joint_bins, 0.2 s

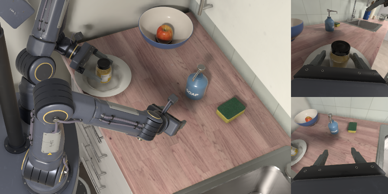R joints -64 17 -64 118 63 33 89, 482 -88 176, 54 54 -64, 68 -73 -5, 76. L joints 26 24 -44 148 84 79 -5, 311 246 52, 79 -53 -32, -56 -83 0, 89. Torso joints 523. Camera 98 -969 1445, 19 60 -78, 98 -20 9

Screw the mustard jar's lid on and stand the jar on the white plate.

128 128 128 128 128 128 128 175 128 128 128 128 128 128 128 216 128
